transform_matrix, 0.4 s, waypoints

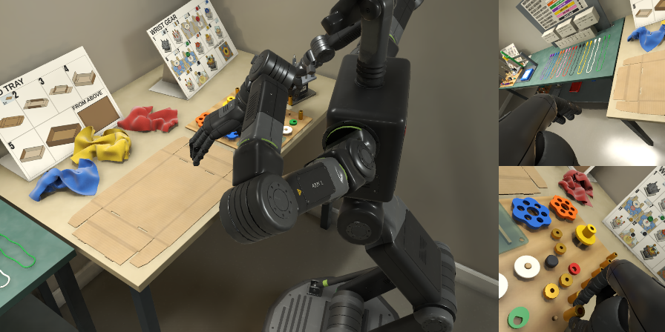R 283 -492 82, 0 0 -100, 100 -1 0, 3, tips 14 32 124, 18 57 126, 6 44 64, -10 41 57, -21 40 52. L 276 239 388, 0 1 -100, -94 -34 0, 96, tips 15 12 123, 21 -106 124, 4 -106 125, -13 -107 122, -28 -104 102. Base. Camera -34 1056 1069, 23 -74 -64, -96 -27 -3
right matrix: 0.006 1.000 0.000 0.283 1.000 -0.006 -0.004 -0.492 -0.004 0.000 -1.000 0.082; gripper: 0.003; thumb: 0.014 0.032 0.124; index: 0.018 0.057 0.126; middle: 0.006 0.044 0.064; ring: -0.010 0.041 0.057; little: -0.021 0.040 0.052
left matrix: 0.342 -0.940 0.000 0.276 -0.940 -0.342 0.006 0.239 -0.006 -0.002 -1.000 0.388; gripper: 0.096; thumb: 0.015 0.012 0.123; index: 0.021 -0.106 0.124; middle: 0.004 -0.106 0.125; ring: -0.013 -0.107 0.122; little: -0.028 -0.104 0.102
base: 0.000 0.000 0.000

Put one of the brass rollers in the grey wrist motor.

right matrix: 0.069 0.998 0.000 0.288 0.998 -0.069 -0.008 -0.543 -0.008 0.001 -1.000 0.169; gripper: 0.000; thumb: 0.018 0.047 0.119; index: 0.019 0.041 0.120; middle: 0.006 0.044 0.063; ring: -0.010 0.042 0.057; little: -0.021 0.041 0.051
left matrix: 0.340 -0.940 0.001 0.276 -0.940 -0.340 0.004 0.240 -0.004 -0.003 -1.000 0.387
